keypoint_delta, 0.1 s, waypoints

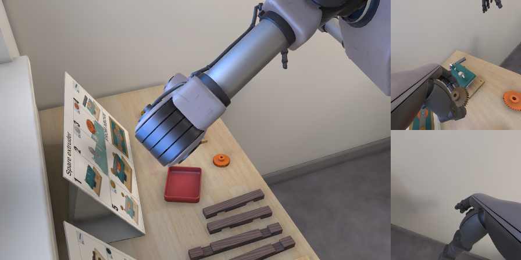R 317 747 1295, 0 100 0, -20 0 98, 96, tips 15 -12 123, 26 105 124, 5 106 125, -16 106 122, -40 102 103. L -32 737 886, 1 100 1, 13 0 -99, 45, tips 14 -16 124, 23 -77 125, 5 -75 125, -12 -43 56, -28 -40 50. Base. Camera 1720, 0 65 76, 100 0 0

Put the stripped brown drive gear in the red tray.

R500500500500500501500500501 L501518431517500524478499480t502480496i499512498m500510498r500501500l500501501 B500500500
